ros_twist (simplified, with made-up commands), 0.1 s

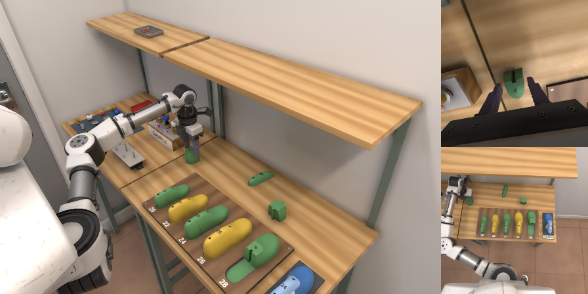R 752 312 55, 0 0 -100, -3 -100 0, 53. Base. Camera 228 -512 765, 51 63 -59, 75 -66 -6

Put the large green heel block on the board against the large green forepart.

twist: {linear: {x: -0.001, y: 0.001, z: -0.064}, angular: {x: 0.00, y: 0.00, z: 0.00}}
gripper: {position: 0.053}
cmd_vel: {linear: {x: 0.000, y: 0.000}, angular: {z: 0.00}}
